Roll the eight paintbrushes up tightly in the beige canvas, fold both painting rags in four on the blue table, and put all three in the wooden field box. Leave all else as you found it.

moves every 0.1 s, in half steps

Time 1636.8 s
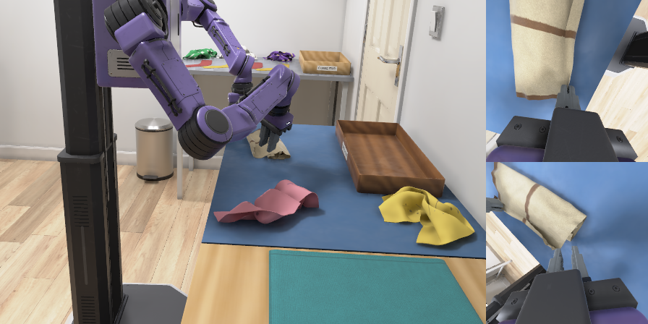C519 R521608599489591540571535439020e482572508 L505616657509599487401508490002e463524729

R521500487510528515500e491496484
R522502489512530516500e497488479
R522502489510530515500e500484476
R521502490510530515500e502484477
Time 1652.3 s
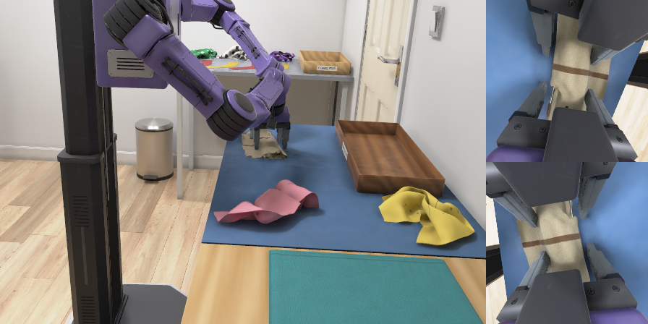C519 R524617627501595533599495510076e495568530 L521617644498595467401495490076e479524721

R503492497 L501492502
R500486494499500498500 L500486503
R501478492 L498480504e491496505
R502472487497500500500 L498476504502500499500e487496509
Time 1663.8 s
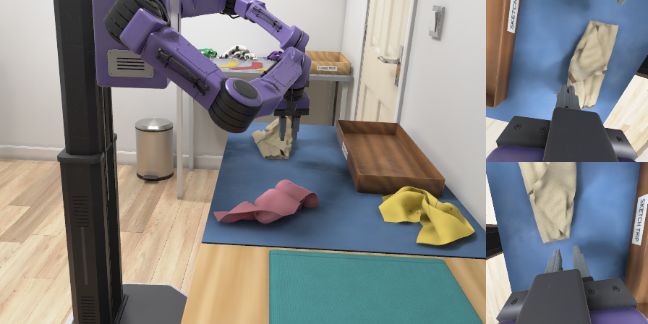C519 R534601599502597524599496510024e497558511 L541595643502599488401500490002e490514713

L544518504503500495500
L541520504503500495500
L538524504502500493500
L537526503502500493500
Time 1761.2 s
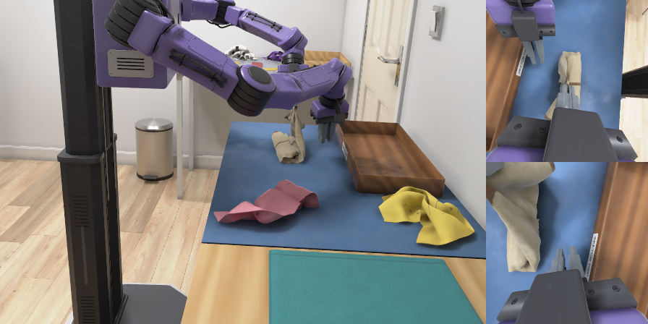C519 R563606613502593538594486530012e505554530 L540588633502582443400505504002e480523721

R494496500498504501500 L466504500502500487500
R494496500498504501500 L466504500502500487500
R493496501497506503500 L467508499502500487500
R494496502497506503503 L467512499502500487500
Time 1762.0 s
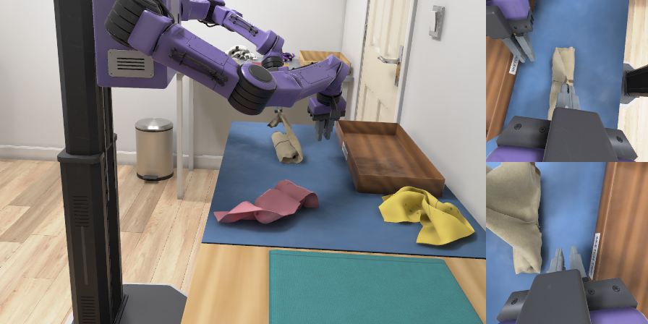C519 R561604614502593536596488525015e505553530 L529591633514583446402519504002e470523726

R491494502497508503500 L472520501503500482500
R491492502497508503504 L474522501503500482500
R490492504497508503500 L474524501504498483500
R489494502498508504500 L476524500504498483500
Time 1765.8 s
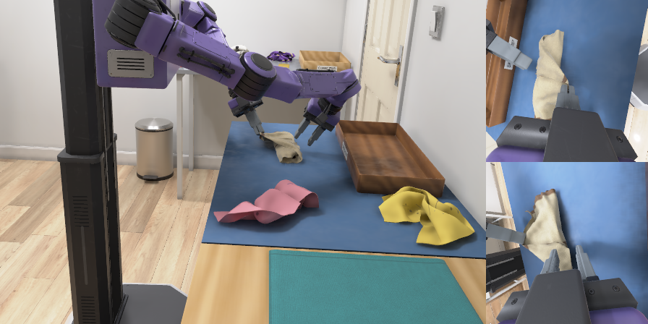C519 R547609622457583536588547498035e506550551 L517609633546577456415552503002e463531728

R486520512504504526500
R482518510503504524500e481460596
R484512503e485470571
hold
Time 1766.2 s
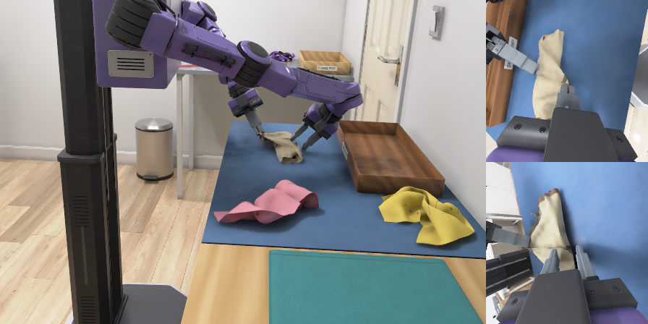C519 R544612624447576538581558497035e503544565 L517609633546577456415552503002e463531728

R499500498
hold
hold
hold
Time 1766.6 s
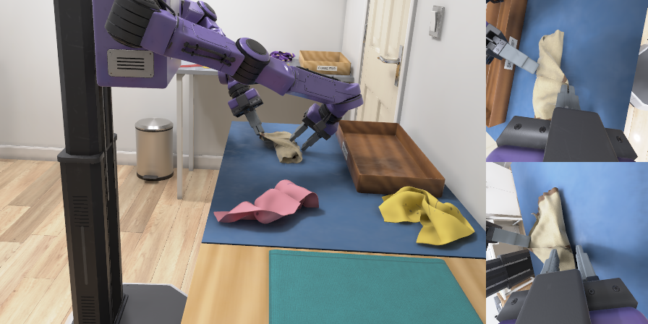C519 R544613623446575538581559497035e503544567 L517609633546577456415552503002e463531728

R504504502505504496497e511528445
R499504498509506492500
R492504494509506492496
R486498493505504493500
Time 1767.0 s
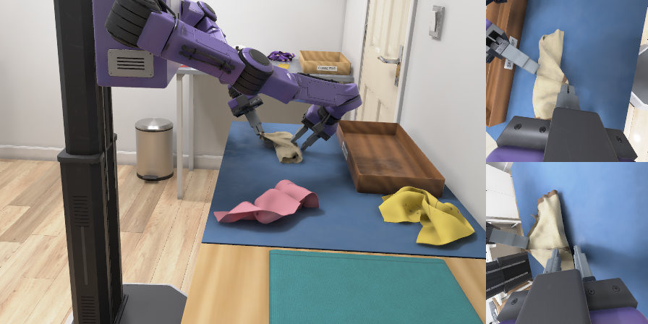C519 R544613624450576541582556497029e505549555 L517609633546577455415552503002e463531728

R487494498503502495496
R491490502500500494500
R496490501500500494496
R497490500500500494500
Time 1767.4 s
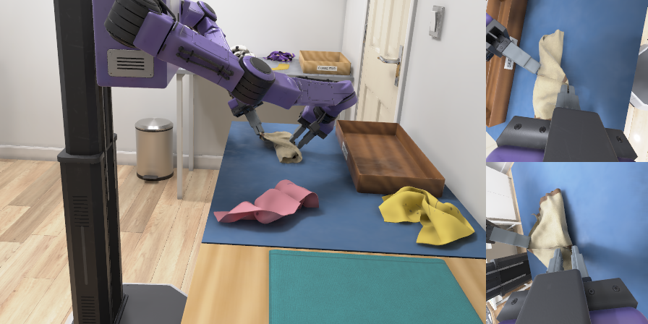C519 R542612624453577542584553496021e505552547 L517609633546577455415552503002e463531728

R500492497500500497496
R499494498
R500496500500500500496
hold
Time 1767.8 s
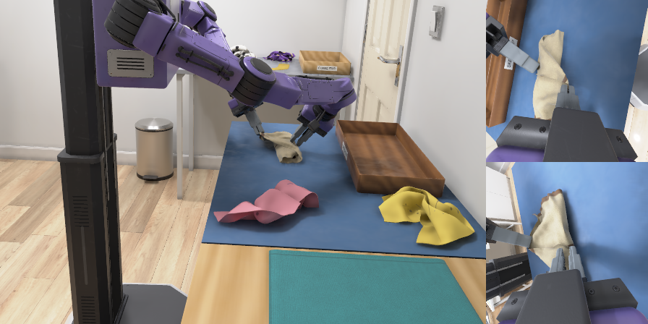C519 R542611623454578543585552496013e506552546 L517609633546577456415552503002e463531728

R500500500500500500497
hold
R500500500500500500497
hold
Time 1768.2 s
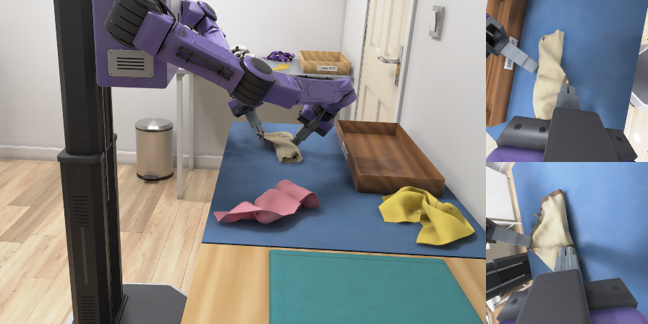C519 R542611623454578543585552496002e506552546 L517609633546577456415552503002e463531728

R500500500500500500497
hold
hold
R500494497500500497500
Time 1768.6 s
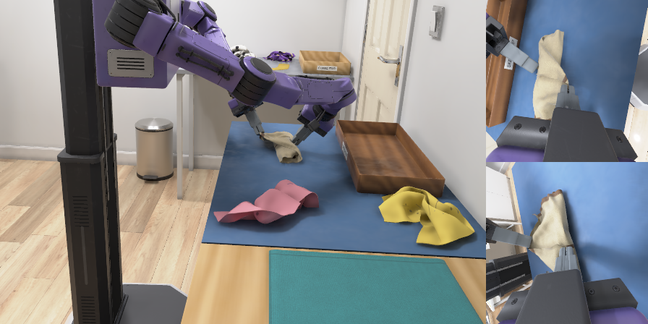C519 R542611623454578543585552496001e506552546 L517609633546577456415552503002e463531728

R502488496499500493500
R502484493498500491500
R502482493496498490500
R503482492496498490500
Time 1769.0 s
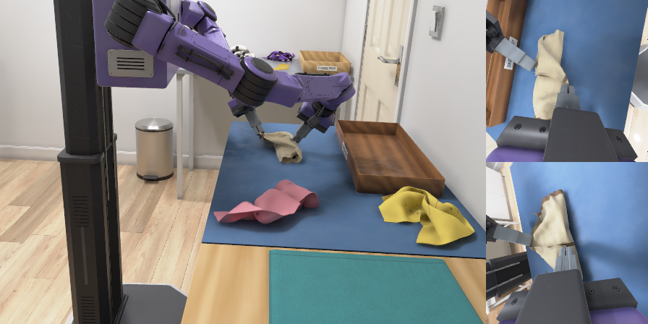C519 R543608622458581541588548496001e506551542 L517609633546577456415552503002e463531728

R503482495498498491500
R502488496499500493500
hold
hold
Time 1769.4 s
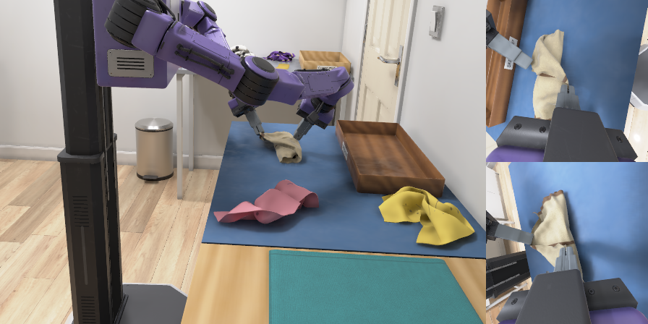C519 R543606622461583541590544496001e507550539 L517609633546577456415552503002e463531728

hold
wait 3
R499498498
R499494498500496497500
R498490494501494492500
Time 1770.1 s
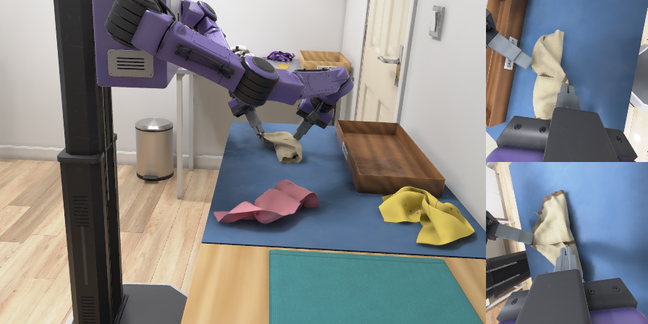C519 R543606621461583541590544496001e507550539 L517609633546577456415552503002e463531728

R496484493501490486500e499502477
R491480489501488480500
R488478489502484477500
R487478485500482476500
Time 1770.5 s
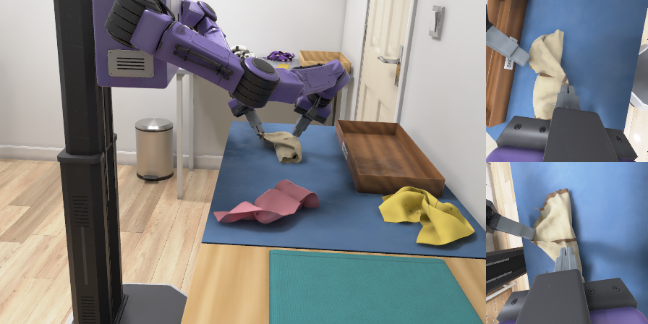C519 R542604620466585539593537502001e507550534 L517609633546577455415552503002e463531728

R484480485499482474500
R483484483499482474500
R483488483499480474500e493502464
R481490482499480474500
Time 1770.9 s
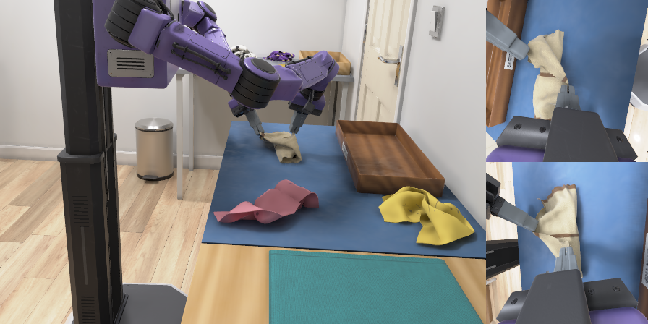C519 R540601618475590536597522512001e507549527 L517609633546577455415552503002e463531728

R480490483498480473500
R479492482498480473500
R479494482499478474500
R477496480497478476500
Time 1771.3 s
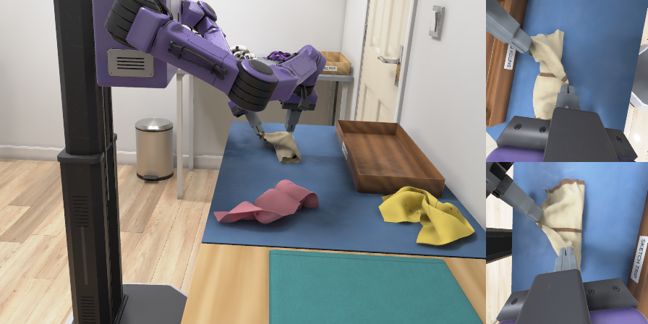C519 R536599614487594533597505525001e505549521 L517609633546577456415552503002e463531728

R476498481497478476500e489506469
R476502481496480474500
R474506480495478476500
R473510481495478476500
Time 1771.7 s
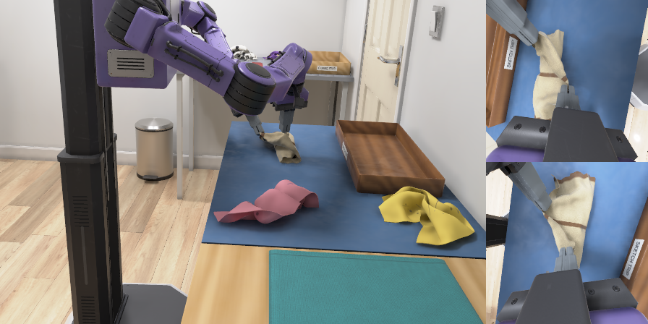C519 R532599611497595530593491537001e504550516 L517609633546577456415552503002e463531728

R472512480496478477500
R473514481496478477500
R476516481496478477500e482514476
R474522483493478477500
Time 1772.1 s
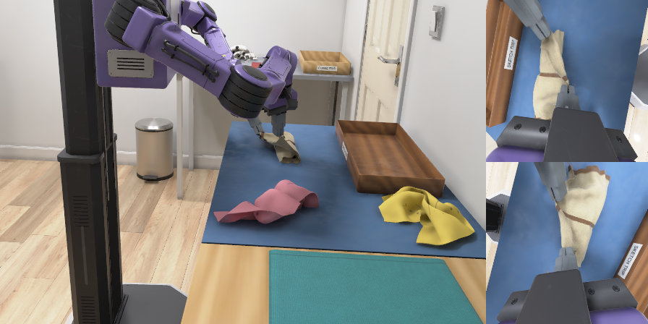C519 R528601607507596528585480549001e501551511 L517609633546577456415552503002e463531728

R473528484494478478500
R475528487493480480500
R480528489494484484500
R486520493495490488500
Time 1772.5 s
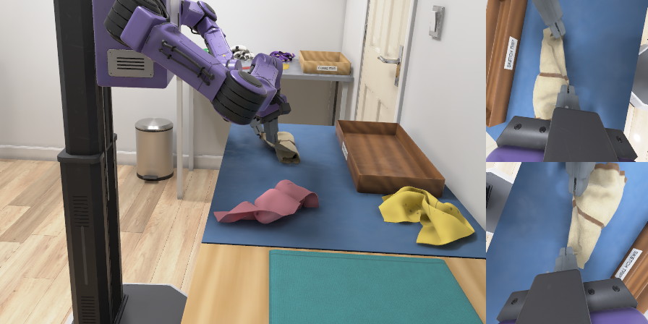C519 R523606605515595526576472559001e499553508 L517609633546577456415552503002e463531728

R492514497496494493500
R496508498499496496500
hold
hold
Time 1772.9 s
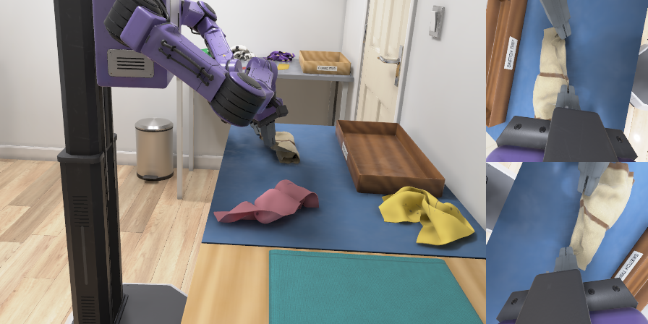C519 R522608605518595525573470562001e498554508 L517609633546577456415552503002e463531728

hold
R499502498 L500502500502500499500
R496506498500502497500 L500506500
R493510495499504496500 L498512501503498497500
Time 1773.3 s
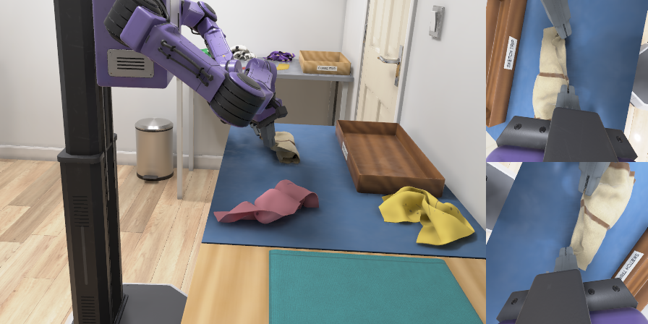C519 R522608604518595525573470561001e498554508 L517610633546577456415553503002e463531728

R490514495499504493500e490514498 L497516500506498498500
R490516495498504491500 L497516500506496498500
R490518495498504491500 L499518498506496498500
R493518495496506493500 L500518500506494498500
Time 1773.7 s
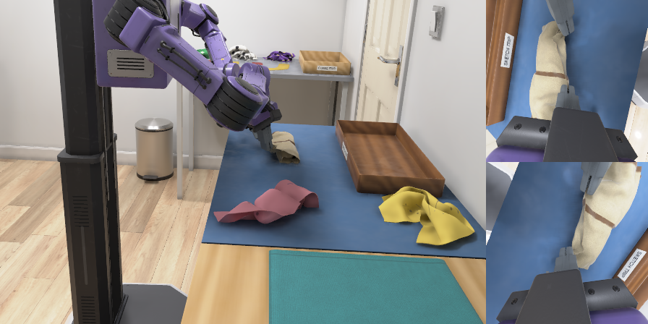C519 R520611604523594523573467560001e497556507 L516612633548578459416554503002e465533727

R493518495498506494500 L503518500509496498500
R493518495496506495500 L503516500509496498500
R493518495 L503516500510496499500
R496516495497504497500 L502514499507496499500
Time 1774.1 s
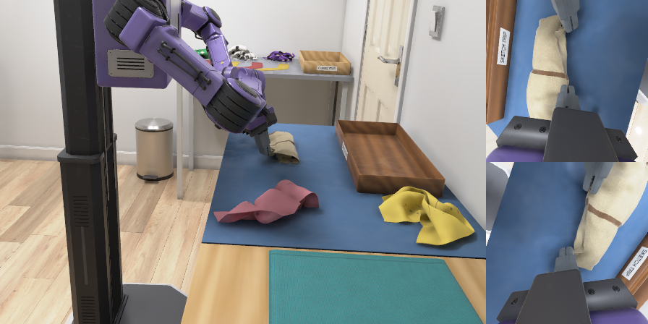C519 R519614603526594521574466558001e496557508 L517615633550579464416554504002e467536725

R497512497 L503510500506496500500
R499506498499502498500
hold
hold
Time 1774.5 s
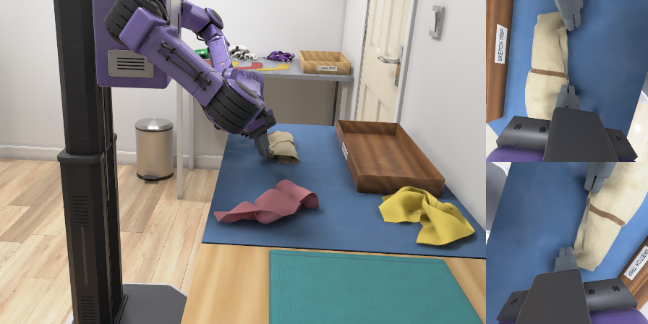C519 R519615602527594520575466557001e496558508 L517616633550580467416554504002e469537724

hold
R500500500
R499502498500500500510 L499498498500500500510
R497504497500500500508 L497496500500500500507
R496504495 L494498500
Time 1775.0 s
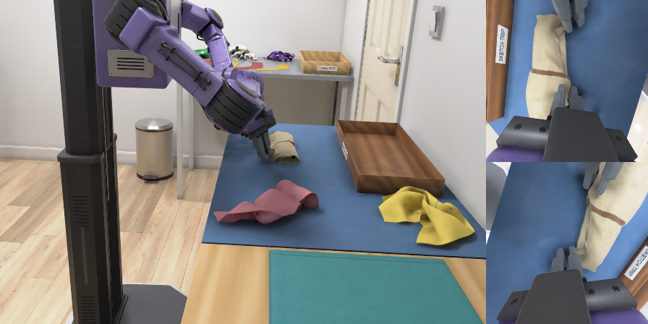C519 R519616602527594520575466557008e496558508 L517616633550580467416554504008e469537724

hold
R495500497500502500500 L494498500
R490500495500504500500e492506494 L492496499
R484496488501508502505e488506489 L484490500500500503506
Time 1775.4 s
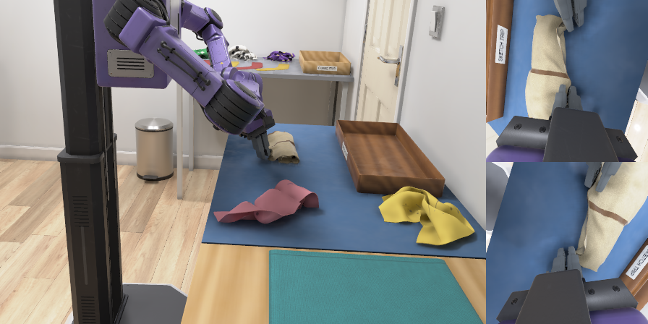C519 R518616602527594520575466557008e495558507 L516616633550580467416554504008e468536725

R477492480502512506500 L474484501500500506500
R476480473506518510504 L471474504501500513500
R478468469507524515500 L473466505501500520500
R483460465507526518500 L481458503501500523504
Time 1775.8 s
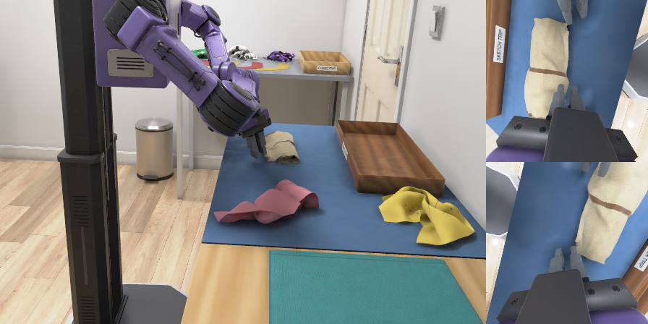C519 R514613598525595520582469548016e493558503 L512612634545583467413549504014e466534726

R491458463503524519500e494478468 L490458501503500521500
R497460460500522516503 L496460498504498520500
R499462459499522514500 L497462497506498519500
R500462457498522513500 L500462494506500519500
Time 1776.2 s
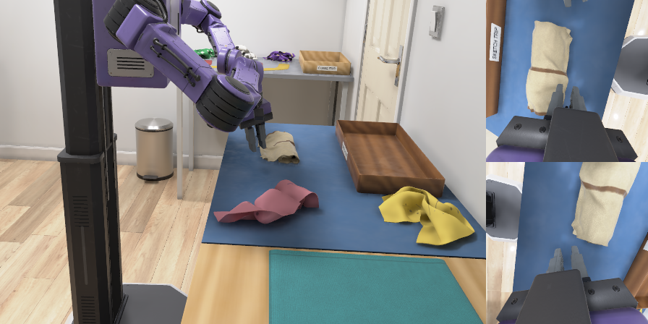C519 R513606591518597518590476536019e492553498 L510605634535588469407538504018e467530727

R501462459499520514500 L502464493506500519500
R503462458499520514503 L503466492506500519503
R506462458499520514500e492472473 L505466490506498519500
R509464455498520513500e490474474 L506468489506498519500
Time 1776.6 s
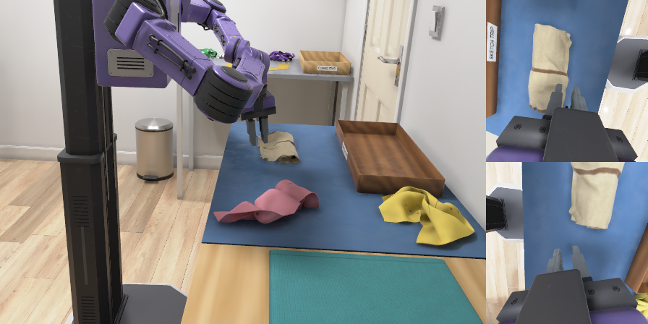C519 R514600584513598516596484525022e491548492 L511599632525593472404527505021e472527725

R511466458498520513500 L506470489504498517500
R511472461498518510500 L506474489505498514500
R509480471499514508500 L505482490504500510500
R506488482500508506503 L502488493502500506500
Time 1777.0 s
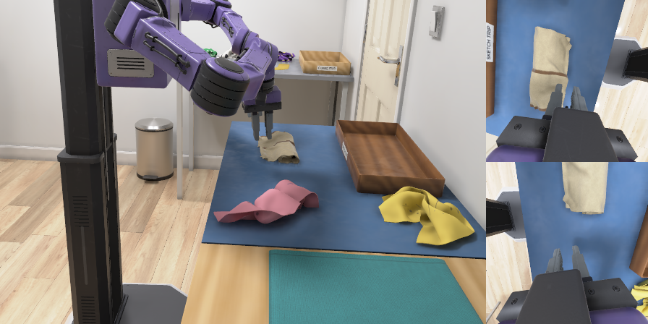C519 R515595578509599514598489515022e490544488 L512595631518595474402519504021e477524723

R503494492 L500494497501500504500
Le498508501
hold
hold
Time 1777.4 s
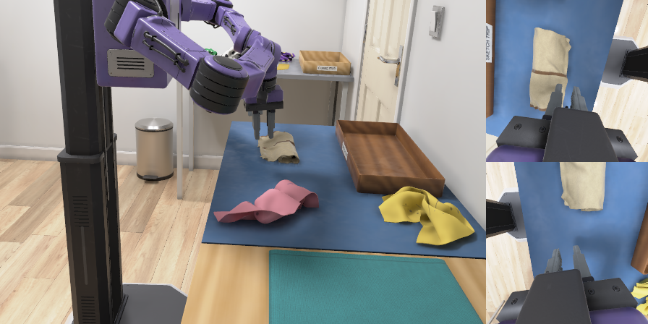C519 R516594576507599514599491513025e490543488 L512594630515596475401517504021e478525722

hold
hold
hold
L503500500501500502505
L506500500504500502516
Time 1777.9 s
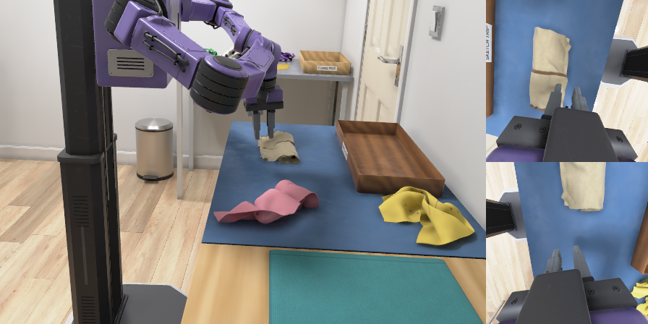C519 R516594576507599514599491513025e490543488 L512594630515596475401516504036e478525722

L511502498507500505500
L517504498508498506515
L526506496511498509500
L531508497513498512514
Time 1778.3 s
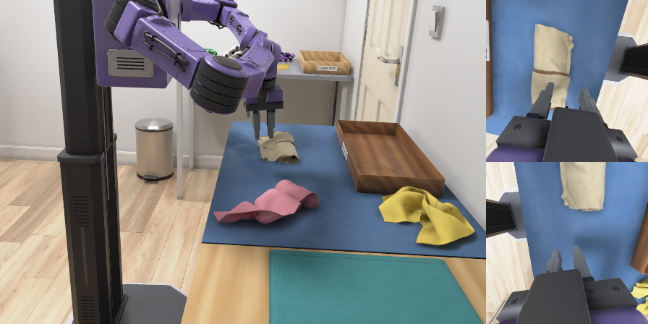C519 R516594576507599514599491513025e490543488 L515595630511597480401512504065e482524719

L536510495516498512500
L540514494516498512515
L543518494515498511500
L543522494513498512500
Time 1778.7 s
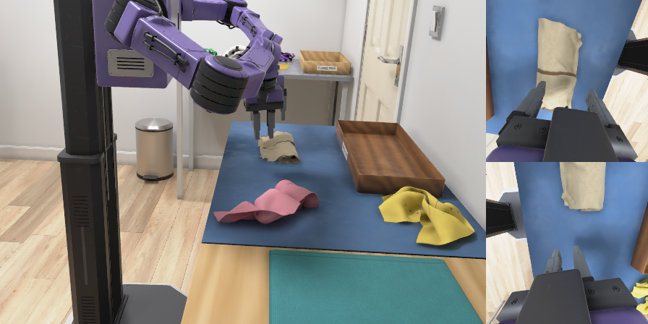C519 R516594576507599514599491513025e490543488 L521597629504599488400505504081e490523712

L541526496513498512500
L539530496513498512500
L536534495514500509500
L533536495514500509500e531516457
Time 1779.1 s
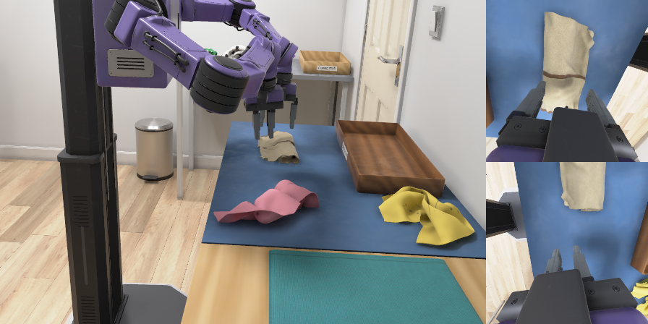C519 R516594576507599514599491513025e490543488 L529602628496600497400497503081e497524705

L530540495
L527542498
L523546499
L517548498
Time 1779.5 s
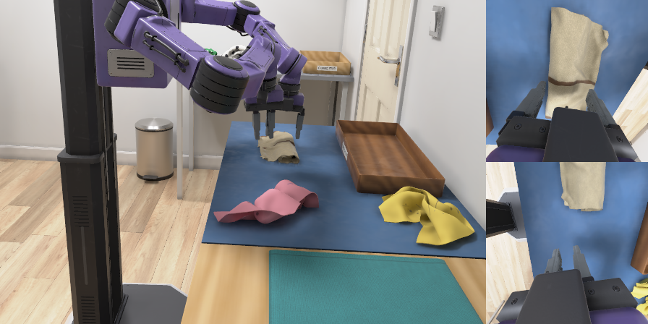C519 R516594576507599514599491513025e490543488 L533610628494600500400494503081e501527699

L511546498
L509540498e502524490
L504530499e499522496
L503520500
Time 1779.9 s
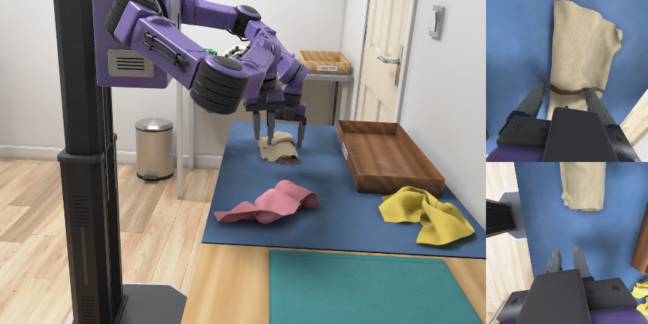C519 R516594576507599514599491513025e490543488 L535616628494600500400494503081e502531697

L500512500
hold
hold
hold
L500502500500500497497
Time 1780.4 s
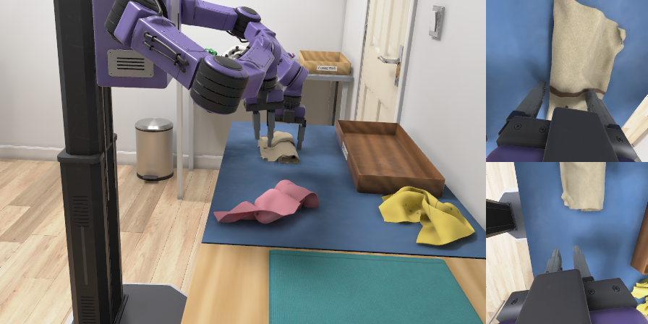C519 R516594576507599514599491513025e490543488 L535617628494600500400494503081e501532697

L502502499499500493500
L502502499501500492500
L503502500501500492497
hold
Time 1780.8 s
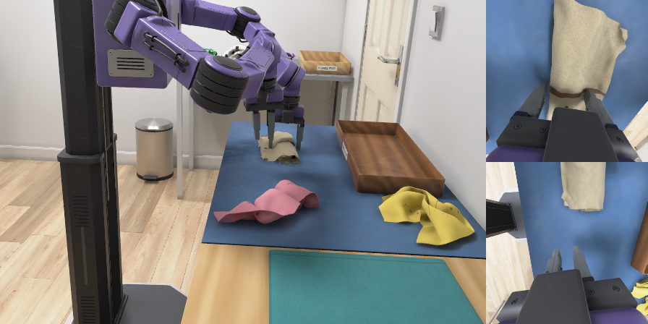C519 R516594576507599514599491513025e490543488 L535618628498600500400498503075e501532698

L501500502500498497497
L500500500
L500500500500500500497
hold
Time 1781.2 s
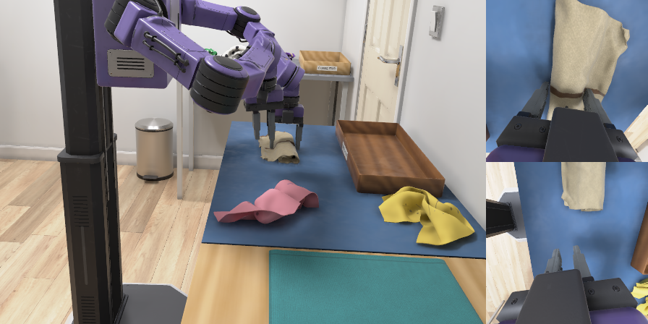C519 R516594576507599514599491513025e490543488 L535618628500600500400500502069e501532698

L500500500500500500497
hold
L500500500500500500497
hold
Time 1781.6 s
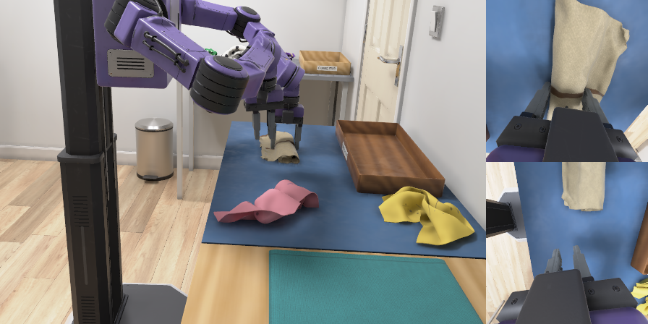C519 R516594576507599514599491513025e490543488 L535618628500600500400500502063e501532698

L500500500500500500497
hold
L500500500500500500497
hold
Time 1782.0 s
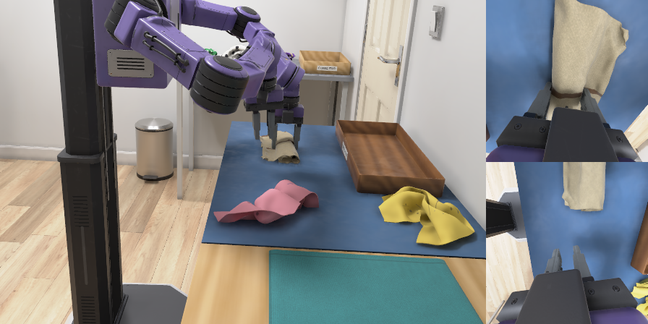C519 R516594576507599514599491513025e490543488 L535618628500600500400500502057e501532698

L500500500500500500497
hold
L500500500500500500497
hold
